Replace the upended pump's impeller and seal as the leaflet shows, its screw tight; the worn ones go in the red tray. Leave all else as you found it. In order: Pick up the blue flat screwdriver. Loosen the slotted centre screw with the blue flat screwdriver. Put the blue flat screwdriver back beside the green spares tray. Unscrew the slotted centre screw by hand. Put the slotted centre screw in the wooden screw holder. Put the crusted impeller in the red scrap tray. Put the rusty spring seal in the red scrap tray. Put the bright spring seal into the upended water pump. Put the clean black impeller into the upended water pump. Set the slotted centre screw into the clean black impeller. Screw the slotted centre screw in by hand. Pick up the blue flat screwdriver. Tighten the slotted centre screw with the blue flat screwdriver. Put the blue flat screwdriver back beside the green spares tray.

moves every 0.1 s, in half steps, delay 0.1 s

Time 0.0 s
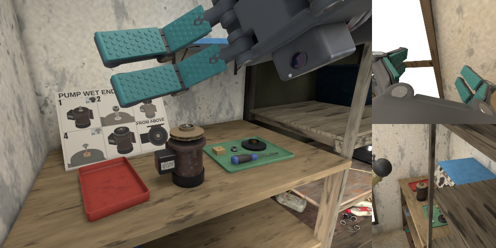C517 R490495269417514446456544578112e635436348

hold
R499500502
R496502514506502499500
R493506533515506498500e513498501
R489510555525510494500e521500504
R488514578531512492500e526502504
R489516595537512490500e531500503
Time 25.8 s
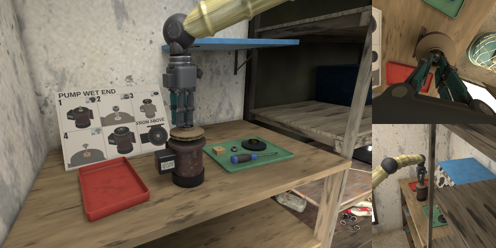C517 R493542388500600500546500411017e601449348

R500508500
hold
R500502500
R500502500500500500491
R500502500500502500491
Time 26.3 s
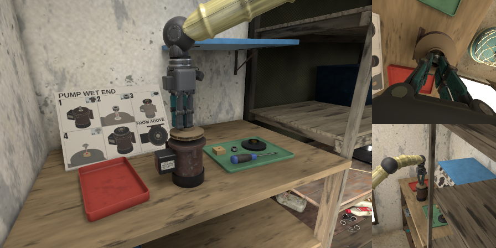C517 R493543388500600500542500409017e600450347

R500502500500500500492
R500502500500500500495
R500502500500500500495
R500502500500500500495
hold
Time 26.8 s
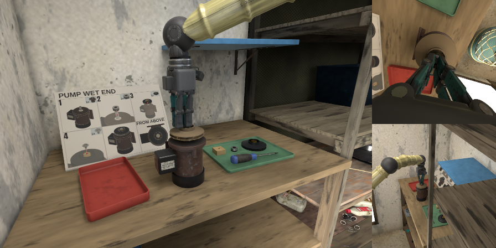C517 R493543388500600500542500409009e600450347

hold
R502500497500476500500
R504500493500450500500
R507500493500428500500
R510498492500410500500
R511498493500402500500
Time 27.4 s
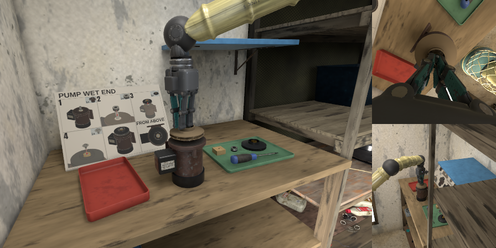C517 R494543387500600500576500435009e603452351

R513498494500402500500
R514498497498402499500
R514498500498402499500
R513500501500400500500e523526527
R514500504500400500500
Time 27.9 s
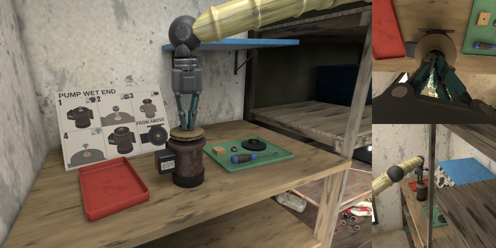C517 R497543386500600500597500523009e611459360

R513500506501402498500
R512498508501402498500
R510498511499402497500
R507500511499400497500
R504500512500400500500
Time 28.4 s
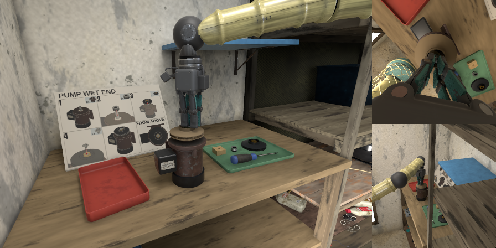C517 R499543388500600500538500593009e616467367

R504500512500402500500
R501500513500402500500
R500500512501400498500
R495500511503400499500
R494500510502402501500
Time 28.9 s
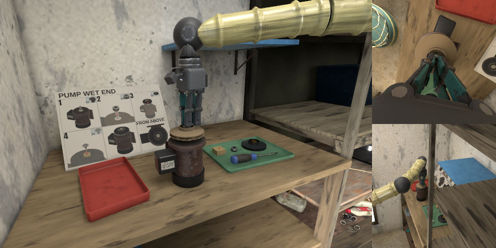C517 R499543392500600500447500585009e617476372

R493500507500402500500
R491500506500400500500
R491500504503400499500
R490500501502400501500
R491500499500400500500
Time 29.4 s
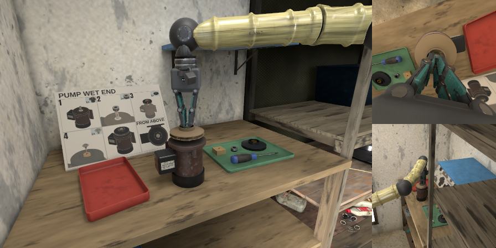C517 R496543393500600500400500506009e615484374

R490500496500400500500
R492500495500400500500
R493500493500406500500
R494500494500428500500
R498500496500454500500
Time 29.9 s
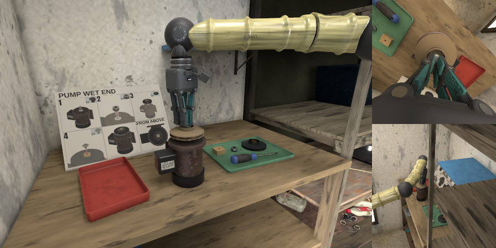C517 R493543392500600500433500426009e612489375

R501500498500478500500
R503500499500494500500
hold
hold
R502500501501500498510
R502500501501500498508
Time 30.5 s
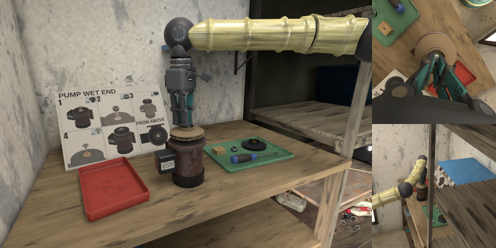C517 R493543392500600500445500416009e611490375

hold
hold
hold
hold
hold
hold
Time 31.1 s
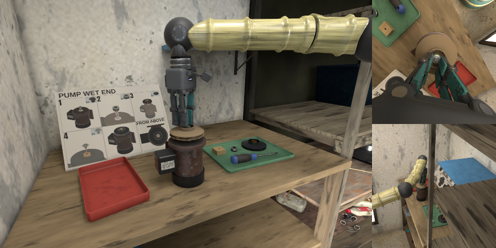C517 R493543392500600500445500416018e611490375

R501500498500514500500
R502496501500536500500
R504494505500560500500
R507496504500582500500
R511498505500594500500
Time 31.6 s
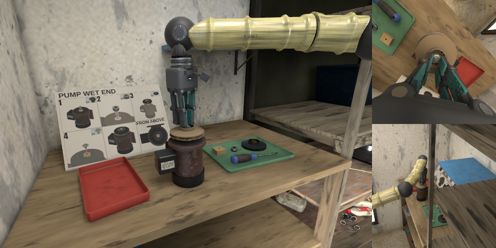C517 R494542393500600500425500433018e612488374

R511498505500598500500
R512500503500600500500
R511498498500598500500
R512498496500598500500
R513498494500600500500
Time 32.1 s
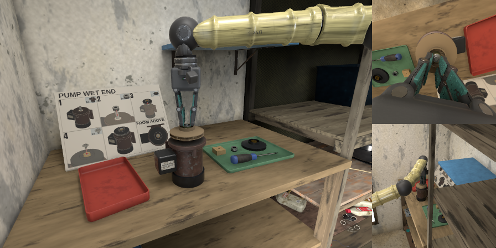C517 R497542393500600500402500519018e615483374

R510498492500600500500
R508500491500598500500
R506498490500598500500
R504498486499600502500
R502500485500598500500
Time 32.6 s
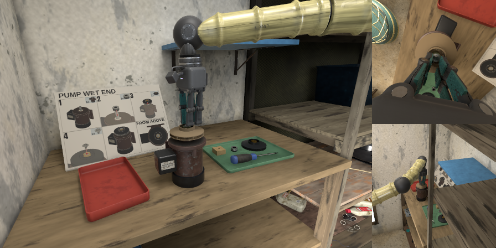C517 R500542391500600500459500591018e617476371

R500498488500598500500e494464480
R496498488500600500500
R494498487500600500500
R493500489500598500500
R492500490500598500500
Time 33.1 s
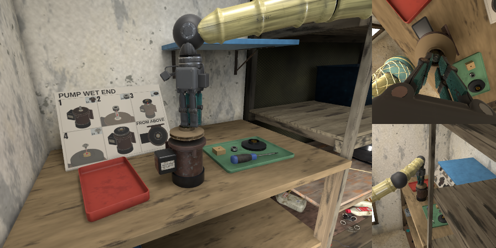C517 R499542388500600500550500587018e616467366

R491498492500600500500
R490498494500600500500
R489498495500598500500
R487500499500600500500
R486500500502600501500
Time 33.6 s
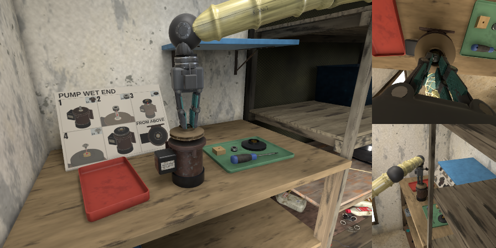C517 R497542386500600500599500510018e611459359

R488498504502598501500
R490500505500598500500e472472466
R490502508500600500500e469474464
R491502506500586500500e473480471
R495502504500556500500e484486480
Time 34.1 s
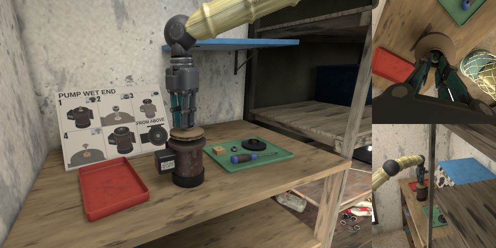C517 R494542388500600500566500425018e603452350

R498500503500532500483
hold
R500500500
hold
R500500500502500501500
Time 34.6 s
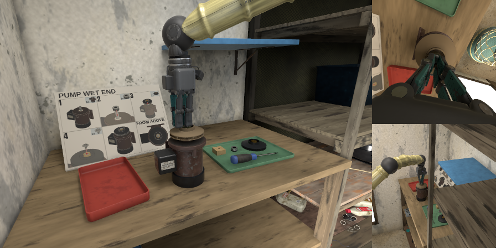C517 R493542388500600500542499409009e600450347

hold
hold
R502500497500476500500
R504500493500450500500
R507500493500428500500
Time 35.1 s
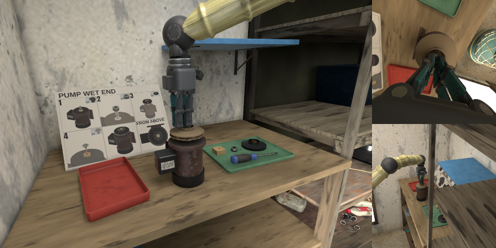C517 R493542388500600500548500412009e601450348

R510500492498410499500
R511500493498402499500
R513500494498402499500
R514500497498402499500
R513500499498402499500
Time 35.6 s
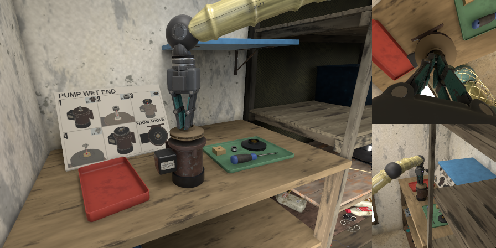C517 R495542386500600501597500477009e608456356

R513500501498402499500
R514500504498400499500
R513500506500402500500
R512500508500402500500
R511500509501400498500
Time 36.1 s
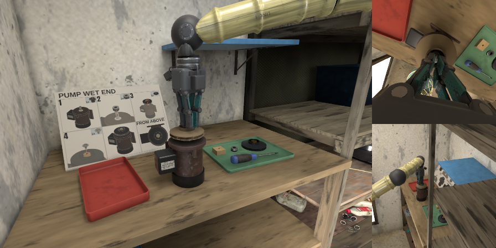C517 R498542387500600500576500565009e615465365

R508500510501400498500
R505500510501402498500
R504500512501402498500
R501500513501400498500
R500500512501402498500
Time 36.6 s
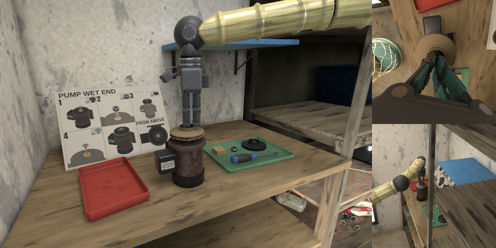C517 R500542390499600500491500600009e618473370

R495500511501402498500
R494500510501400498500
R493500507500400500500
R491500506500402500500
R491500504500402500500
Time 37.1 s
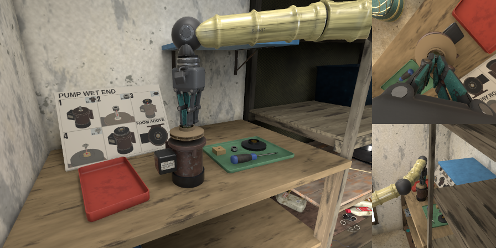C517 R498542393500600500414500551009e616481373

R489500502502400501500
R488500500502400501500
R489500498502400501500
R489500495500400500500
R492500495500406500500
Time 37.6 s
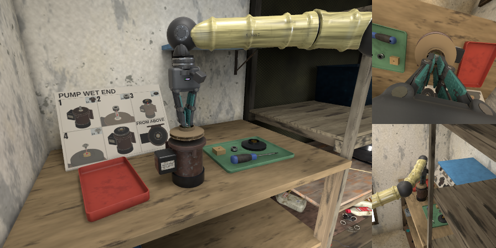C517 R494542393500600500408500460009e613487375

R494500494500428500500
R498500496502454501500
R499500497500478500500
hold
R500500500500500500500
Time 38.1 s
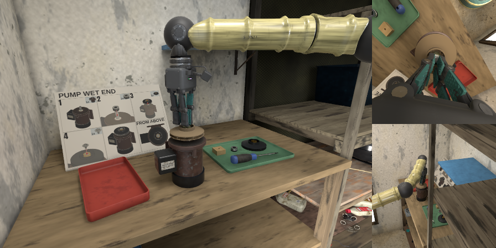C517 R493542392500600500445500416009e611490375

hold
R502500501500500500510
R502500501500500500508
hold
hold
R498498499500504500500
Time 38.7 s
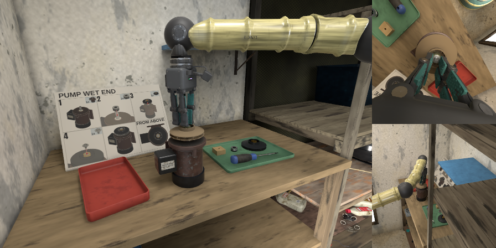C517 R493542392500600500445500416017e612490375

R500496500500524500500
R503496502500548500500
R508496505500572500500
R510498506500590500500
R511498505500598500500
